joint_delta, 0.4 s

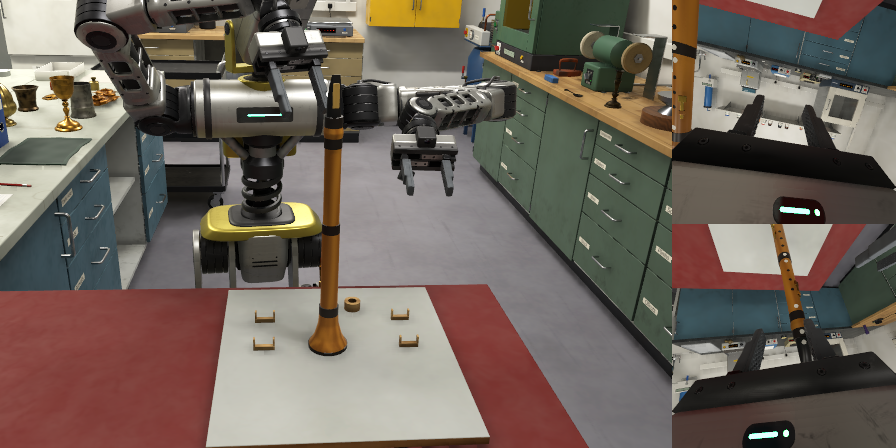R joints 134 16 -94 90 97 -77 62, 471 29 422, 63 19 -75, -28 96 1, 54. L joints 113 78 -106 138 -146 52 -107, 484 239 286, 93 -16 -34, 17 98 0, 54. Torso joints 470. Camera 1434 -118 643, -90 19 -39, 19 98 3

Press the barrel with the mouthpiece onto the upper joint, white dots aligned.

R514675474712488522534500 L500500500500499501501500
